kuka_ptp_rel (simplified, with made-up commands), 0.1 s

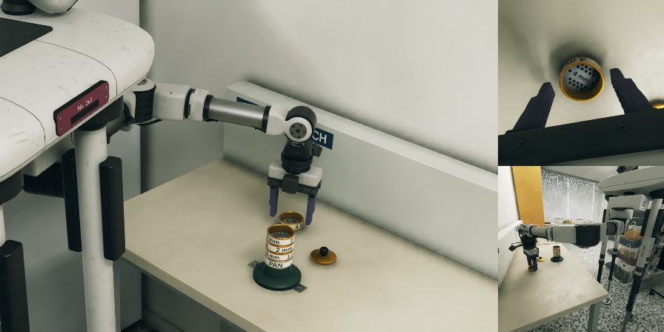R joints -10 88 94 91 91 87 99, 691 -319 32, -1 1 -100, 0 -100 -1, 73. Torso joints 613. Base. Camera -873 -732 978, 84 28 -46, 34 -94 5

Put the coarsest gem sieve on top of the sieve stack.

PTP_REL {A1 0.05, A2 -0.10, A3 0.11, A4 -0.09, A5 0.09, A6 -0.11, A7 0.02}
GRIP(45.6)
